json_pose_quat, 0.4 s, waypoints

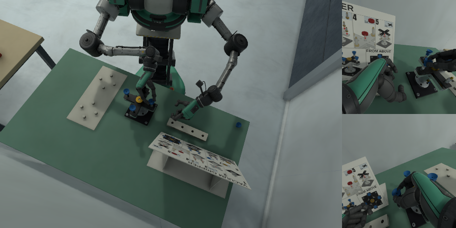R 584 -1 177, 66 45 -61, 57 -82 0, 6, tips 16 33 124, 15 64 125, 7 45 63, -10 43 56, -22 41 51. L 601 110 125, -25 -73 -64, -95 33 0, 24, tips 16 -20 107, 17 -74 107, 7 -44 74, -9 -40 66, -21 -39 59. Base. Camera 983 50 1004, -38 5 -92, -4 100 8
{"right": {"position": [0.584, -0.001, 0.177], "rotation": [0.129, -0.857, -0.267, -0.422], "gripper": 0.006, "thumb": [0.016, 0.033, 0.124], "index": [0.015, 0.064, 0.125], "middle": [0.007, 0.045, 0.063], "ring": [-0.010, 0.043, 0.056], "little": [-0.022, 0.041, 0.051]}, "left": {"position": [0.601, 0.110, 0.125], "rotation": [0.347, 0.525, -0.736, 0.249], "gripper": 0.024, "thumb": [0.016, -0.020, 0.107], "index": [0.017, -0.074, 0.107], "middle": [0.007, -0.044, 0.074], "ring": [-0.009, -0.040, 0.066], "little": [-0.021, -0.039, 0.059]}, "base": [0.000, 0.000, 0.000]}

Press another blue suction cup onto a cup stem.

{"right": {"position": [0.584, -0.001, 0.167], "rotation": [0.129, -0.857, -0.267, -0.421], "gripper": 0.000, "thumb": [0.016, 0.053, 0.117], "index": [0.019, 0.043, 0.118], "middle": [0.006, 0.044, 0.063], "little": [-0.021, 0.041, 0.051]}, "left": {"position": [0.602, 0.110, 0.125], "thumb": [0.017, -0.019, 0.106], "ring": [-0.010, -0.040, 0.065], "little": [-0.021, -0.039, 0.060]}}
